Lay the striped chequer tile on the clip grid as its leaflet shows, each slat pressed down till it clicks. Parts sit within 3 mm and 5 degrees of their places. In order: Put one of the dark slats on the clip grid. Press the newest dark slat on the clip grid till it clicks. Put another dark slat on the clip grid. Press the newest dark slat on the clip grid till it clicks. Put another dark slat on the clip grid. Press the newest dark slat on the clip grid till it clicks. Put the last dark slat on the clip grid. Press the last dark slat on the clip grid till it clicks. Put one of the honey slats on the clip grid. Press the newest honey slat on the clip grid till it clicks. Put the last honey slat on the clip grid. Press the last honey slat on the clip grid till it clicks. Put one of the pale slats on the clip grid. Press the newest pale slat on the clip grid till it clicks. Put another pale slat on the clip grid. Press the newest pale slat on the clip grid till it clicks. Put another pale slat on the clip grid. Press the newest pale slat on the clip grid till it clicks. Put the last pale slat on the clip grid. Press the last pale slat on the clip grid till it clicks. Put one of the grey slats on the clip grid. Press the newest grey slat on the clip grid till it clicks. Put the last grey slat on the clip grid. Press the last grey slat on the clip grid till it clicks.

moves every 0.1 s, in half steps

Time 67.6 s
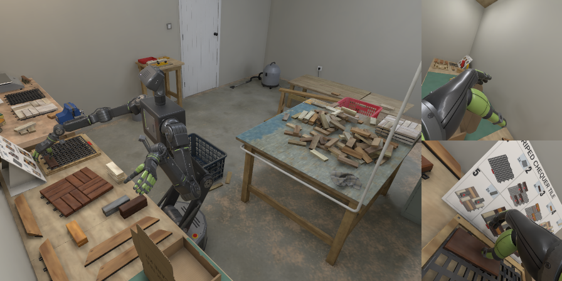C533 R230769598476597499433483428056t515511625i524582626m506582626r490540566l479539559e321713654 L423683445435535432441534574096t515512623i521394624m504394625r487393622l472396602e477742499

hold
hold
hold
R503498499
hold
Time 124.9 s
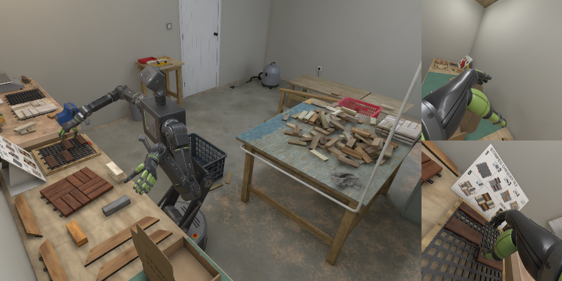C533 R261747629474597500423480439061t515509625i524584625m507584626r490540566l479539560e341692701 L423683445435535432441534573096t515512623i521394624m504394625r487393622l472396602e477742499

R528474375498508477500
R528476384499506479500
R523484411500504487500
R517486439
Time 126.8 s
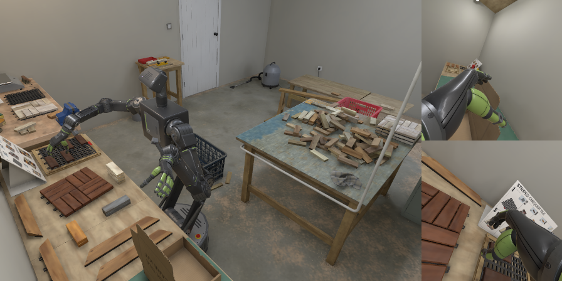C533 R272742578489599499424491435060t515509625i524584625m507584626r490540566l479539560e323700662 L442683439443535426434534567096t515512623i521394624m504394625r487393622l472396602e494742499

B501529566
B501526560
B501521549
R496500507 B501515534
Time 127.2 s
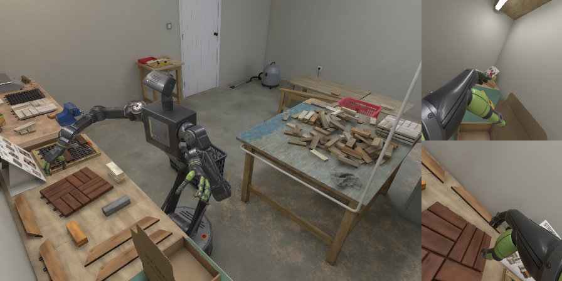C533 R289742534488599498439491421060t515509625i524584625m507584626r490540566l479539560e320700632 L484683433459535416422533552096t515512623i521394624m504394625r487393622l472396602e518742502

B500507516
hold
hold
hold
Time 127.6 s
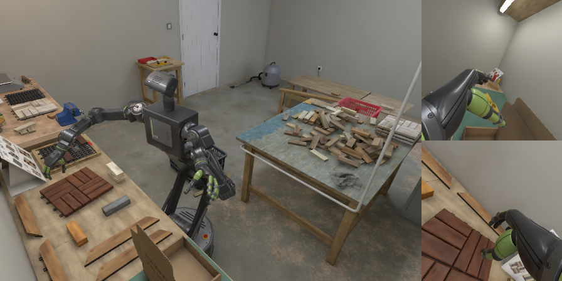C533 R291742530489599497441491419060t515509625i524584625m507584626r490540566l479539560e321700627 L489683434461535415420534550096t515512623i521394624m504394625r487393622l472396602e522742503

hold
hold
hold
hold
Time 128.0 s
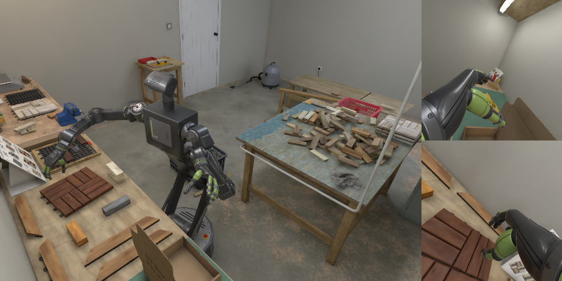C533 R291742529489599497441491419060t515509625i524584625m507584626r490540566l479539560e321700627 L489683433461535415420534550096t515512623i521394624m504394625r487393622l472396602e522742503

hold
hold
E486497
E459492
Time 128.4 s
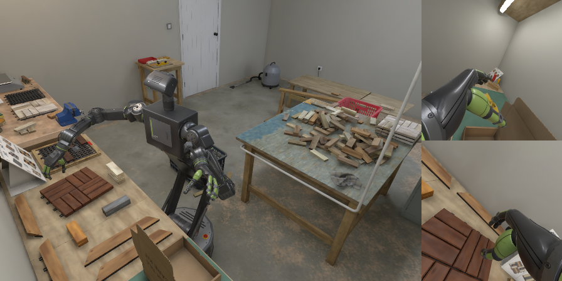C533 R291742530489599497441491419060t515509625i524584625m507584626r490540566l479539560e321700627 L489683433461535415420534550096t515512623i521394624m504394625r487393622l472396602e522742503

E427487
E407483
E408483
E432487
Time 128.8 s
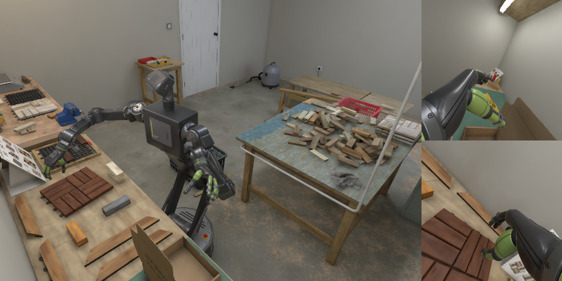C533 R291742530489599497441491419060t515509625i524584625m507584626r490540566l479539560e321700627 L489683433461535415420534550096t515512623i521394624m504394625r487393622l472396602e522742503

hold
hold
hold
hold
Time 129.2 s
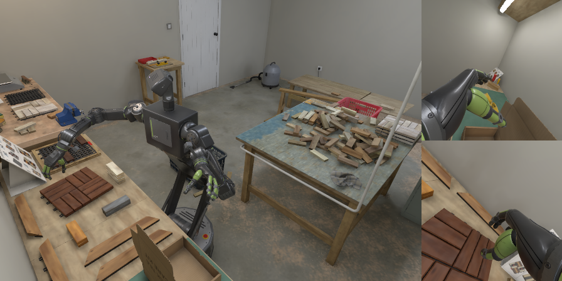C533 R291742530489599497441491419060t515509625i524584625m507584626r490540566l479539560e321700627 L489683433461535415420534550096t515512623i521394624m504394625r487393622l472396602e522742503

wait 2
R503498499
R515502482
R528508461
R545516435492502506500
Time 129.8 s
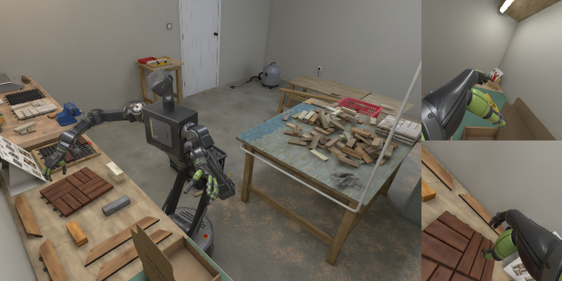C533 R294743525489599497441491419060t515509625i524584625m507584626r490540566l479539560e320702623 L489683434461535415420534550096t515512623i521394624m504394625r487393622l472396602e522742503

R558520416484506509500
R569524403480508510500
R573526396478510509500
R574526394486510504500e522544396
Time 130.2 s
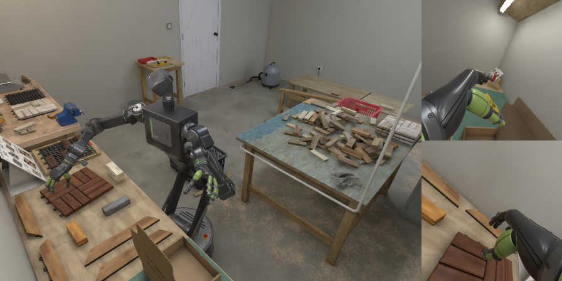C533 R307749504482597485438477425060t515509625i524584625m507584626r490540566l479539560e322712607 L489683433461535415420534550096t515512623i521394624m504394625r487393622l472396602e522742503

R571526391496510494500
R567528390508510484500
R565538393518510477500
R556550409522508478500
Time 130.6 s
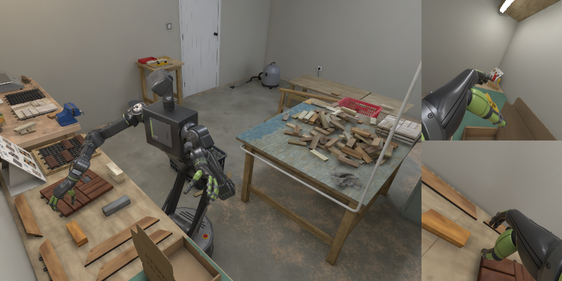C533 R323756481491599491430487429060t515509625i524584625m507584626r490540566l479539560e331717579 L489683433461535415420534550096t515512623i521394624m504394625r487393622l472396602e522742503

R542562432519506481500
R522560465510502489500
R507546492
R496526505500500500500
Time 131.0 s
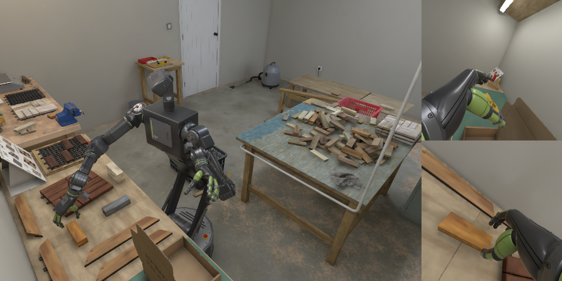C533 R329768471500600500428500430060t515509625i524584625m507584626r490540566l479539560e340719566 L489683433461535415420534550096t515512623i521394624m504394625r487393622l472396602e522742503

R496508505
hold
hold
R513504492e506494489
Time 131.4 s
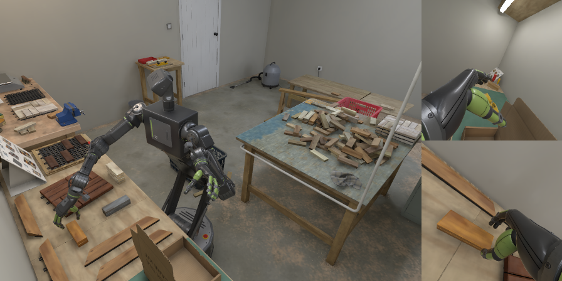C533 R329770471500600500428500431060t515509625i524584625m507584626r490540566l479539560e341720566 L489683433461535415420534550096t515512623i521394624m504394625r487393622l472396602e522742503

R528512480498498499500t500499500m500499500
R535516472t500505500i500497500m500497499r500500499l500500499
R535522472500498500500t500504500i500496500m500496500r500501500l500499500
R526522479t500504500
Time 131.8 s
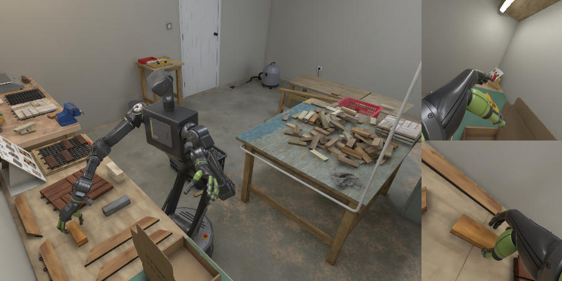C533 R336773465500600500429500430055t515512625i524582625m507581625r490540566l479539559e346720560 L489683433461535415420534550096t515512623i521394624m504394625r487393622l472396602e522742503

R514520490t501509499i500495499m500494499r500500499l500500499
R503510497t500500499i500499500m500499500r500499500l500501500
R499502502t500499500i500501500m500501500
Rt499497500r500500501l500500501
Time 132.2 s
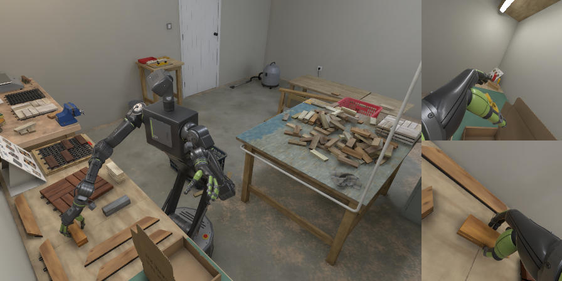C533 R337776463500600500429500429050t515514624i524580625m507579625r490540566l479539559e349721558 L489683433461535415420534550096t515512623i521394624m504394625r487393622l472396602e522742503

Rt500504500i500495500m500495500
R501498503t500505500i500495500m500495500
Rt500505500i500495500m500495500
Rt500501500i499500500m500499500
Rt501517497i499492499m499492498r500500498l500500499
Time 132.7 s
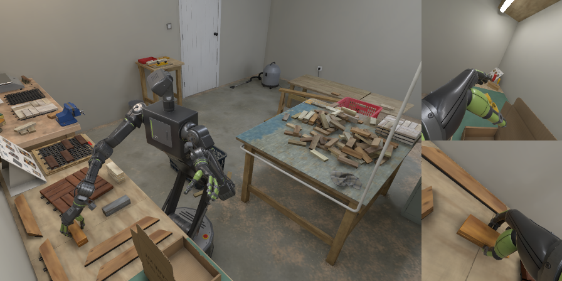C533 R338776463500600500429500429044t515517624i523576625m507576625r490540566l479539560e349721558 L489683433461535415420534550096t515512623i521394624m504394625r487393622l472396602e522742503

Rt503533491i499484497m499484495r500500497l501500497
Rt504543484i498478494m499479492r500500497
Rt504539486i498480495m499480493r500500497l501501497
Rt504537487r500500497
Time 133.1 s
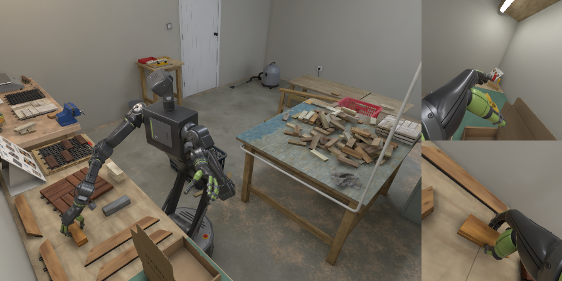C533 R338777463500600500429500429040t515519624i523575625m506575625r490540562l479540556e349721559 L489683433461535415420534550096t515512623i521394624m504394625r487393622l472396602e522742503

Rt503533490i499482496m500482494r500500497l500500498
Rt503528493i499485497m500485496r500500497l500500498
Rt502523495i499488498m500487497l500500498
Rt501519496i499490498m500490497r500501497l500501498
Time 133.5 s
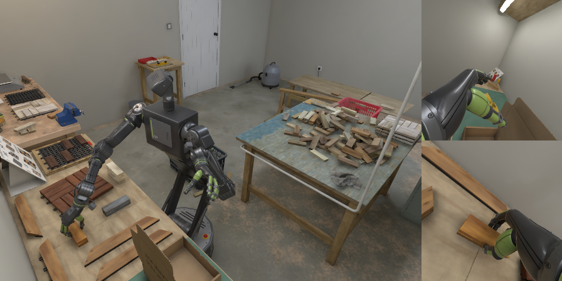C533 R338776463500600500429500429041t515518624i524575625m506575625r491540559l479540553e349721558 L489683433461535415420534550096t515512623i521394624m504394625r487393622l472396602e522742503

Rt501516497i499492499m500491498l500501498
R499496504t501514498m500492498l500501498
Rt501517497i499491499m500491498r499501499
Rt501522495i499490498m500489497l500501499
Rr499501499
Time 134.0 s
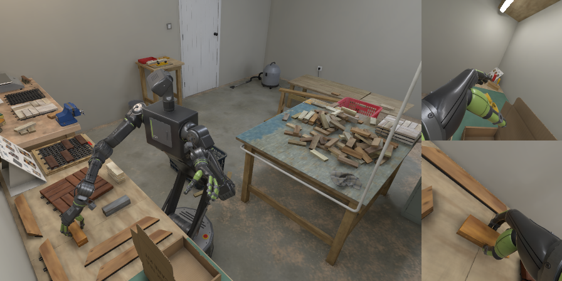C533 R337776464500600500429500429042t515518624i523574625m507575625r490541557l478542551e348721559 L489683433461535415420534550096t515512623i521394624m504394625r487393622l472396602e522742503

Rt502522495m499489497r500502499
R499484504i499490498
R499462504
R490438518497500503500
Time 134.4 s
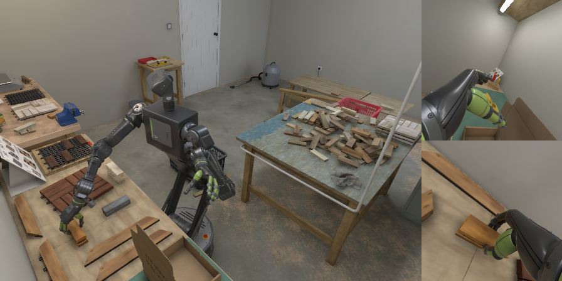C533 R337771464500600500429500429042t515518624i523574625m506575625r490543556l478542551e347720559 L489683433461535415420534550096t515512623i521394624m504394625r487393622l472396602e522742503

R476422545494500506500t502523495i499489498
R457432576492500510500
R443456601492500512500e429496597
R434482613491502514500e436500616
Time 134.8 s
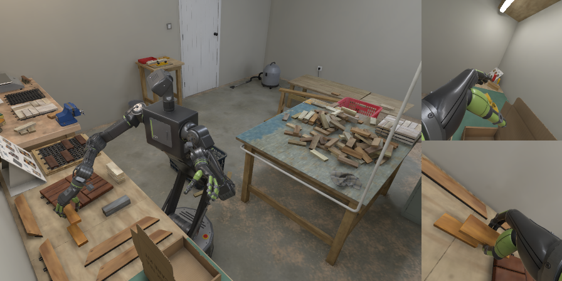C533 R327759480491599493430489430041t515518624i523574625m506575625r490543556l478542551e334718574 L489683433461535415420534550096t515512623i521394624m504394625r487393622l472396602e522742503

R433494617490502516500e446500623
R435500617490500516500
R435500617491500514500
R433498617489502513500
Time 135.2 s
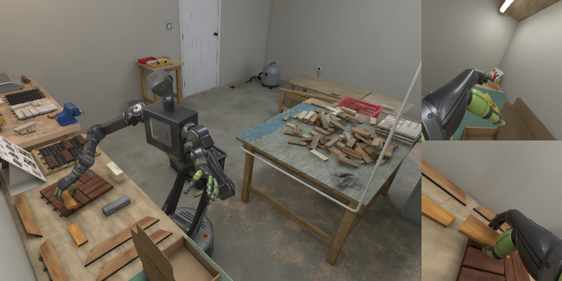C533 R312759505480597486431476432041t515518624i523574625m506574625r490543556l478542551e325718602 L489683433461535415420534550096t515512623i521394624m504394625r487393622l472396602e522742503

R433500617491502514500
R434500615492500510500
R433498612495500509500e500448614
R433498612e505436605
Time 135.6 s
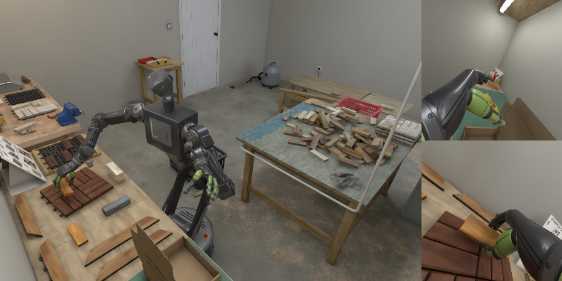C533 R297760529472594481433467434041t515518624i523574625m506574625r490543556l478542551e324711629 L489683433461535415420534550096t515512623i521394624m504394625r487393622l472396602e522742503

R433500612
R433498612501502498500
R433498612502502494500
R431496612505500491500
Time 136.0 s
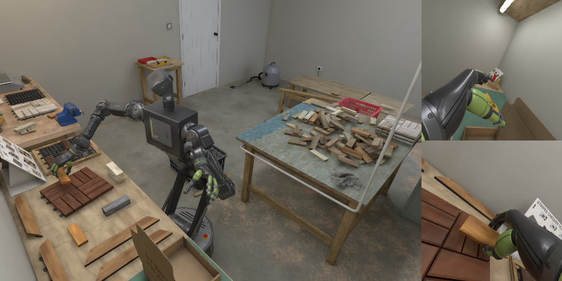C533 R282760553475595482432470434041t515518624i523574625m506574625r490543556l478542551e327697647 L489683433461535415420534550096t515512623i521394624m504394625r487393622l472396602e522742503

R430496614508500488500t501522495
R434496607509502486500
R440498596508502488500
R446498585508500488500
